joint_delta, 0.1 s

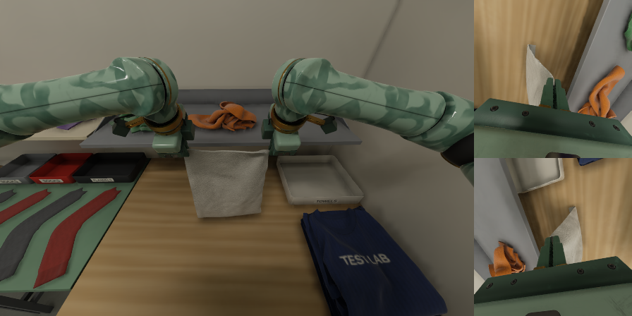R joints 100 31 -80 111 115 -118 26, 485 -101 372, 41 1 -91, -91 -3 -41, 3. L joints 106 39 -85 116 116 -113 25, 475 142 375, 41 1 -91, 91 3 41, 3. Torso joints 392. Base. Head 0 40. Camera 133 0 638, 77 0 -64, 0 -100 0

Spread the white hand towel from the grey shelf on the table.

R485505485532516502529499 L487511483537512508524497 B500500500
